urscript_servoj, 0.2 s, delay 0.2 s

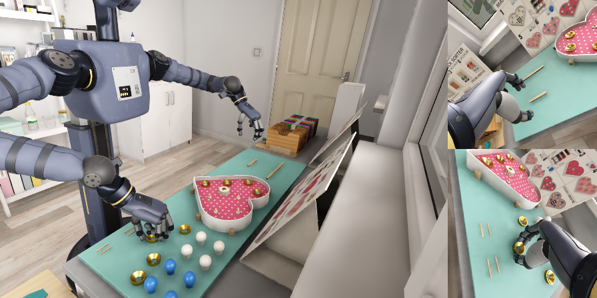R joints 46 78 -72 112 72 -34 0, 461 -318 29, 0 0 -100, 81 58 0, 27, tips 15 24 125, 24 66 125, 6 65 125, -10 41 66, -22 39 59. L joints 54 61 -56 119 50 -72 45, 521 245 142, 0 0 -100, -99 16 0, 56, tips 15 -11 124, 24 -82 126, 6 -82 125, -10 -40 66, -22 -39 59. Torso joints 647. Base. Camera 804 -716 489, -35 85 -39, 92 40 6
servoj([0.8085, 1.3630, -1.2495, 1.9556, 1.2567, -0.5931, 0.0044]) # right
rq_move(184) # right
set_thumb([0.015, 0.024, 0.125]) # right
set_index([0.024, 0.066, 0.125]) # right
set_middle([0.006, 0.065, 0.125]) # right
set_ring([-0.010, 0.041, 0.066]) # right
set_little([-0.022, 0.039, 0.059]) # right
servoj([0.9361, 1.0663, -0.9769, 2.0837, 0.8809, -1.2586, 0.7791]) # left
rq_move(106) # left
set_thumb([0.015, -0.011, 0.124]) # left
set_index([0.024, -0.082, 0.126]) # left
set_middle([0.006, -0.082, 0.125]) # left
set_ring([-0.010, -0.040, 0.066]) # left
set_little([-0.022, -0.039, 0.059]) # left
set_torso([0.647])
set_base([0.000, 0.000, 0.0000])

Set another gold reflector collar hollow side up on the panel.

servoj([0.8279, 1.3800, -1.2318, 1.9792, 1.2802, -0.6248, 0.0033]) # right
rq_move(227) # right
set_thumb([0.015, 0.032, 0.123]) # right
set_index([0.023, 0.065, 0.125]) # right
set_middle([0.006, 0.062, 0.124]) # right
set_ring([-0.010, 0.041, 0.063]) # right
set_little([-0.021, 0.039, 0.056]) # right
rq_move(107) # left
set_ring([-0.010, -0.041, 0.066]) # left
set_little([-0.021, -0.039, 0.059]) # left
set_base([0.000, 0.000, 0.0003])
